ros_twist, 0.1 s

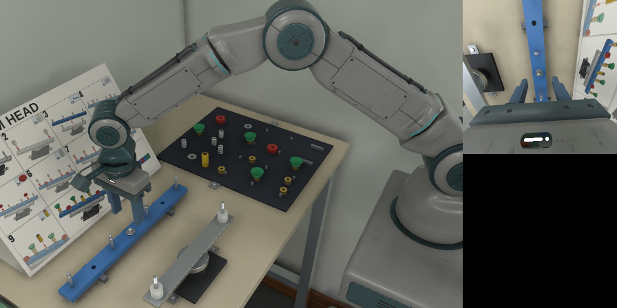R 611 296 77, 0 -1 -100, 100 -1 0, 50. Base. Camera 97 761 738, 40 -69 -60, -86 -51 2

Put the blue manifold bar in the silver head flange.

twist: {linear: {x: -0.003, y: -0.001, z: -0.027}, angular: {x: 0.00, y: 0.00, z: 0.00}}
gripper: {position: 0.050}
cmd_vel: {linear: {x: 0.000, y: 0.000}, angular: {z: 0.00}}
